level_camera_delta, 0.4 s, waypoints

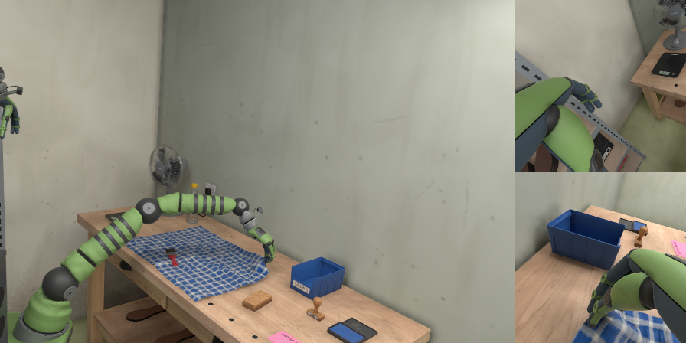R 118 746 1710, 24 94 22, 67 0 -74, 1, tips 14 29 146, 23 42 144, 6 47 143. L -935 308 1659, 0 100 0, 19 0 -98, 118, tips 15 27 141, 23 -110 144, 6 -110 144. Camera 816, 2 21 98, 100 -10 0

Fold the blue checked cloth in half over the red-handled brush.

R430443440499500501499t502519498i497489494m500494497 L500500499500500500500
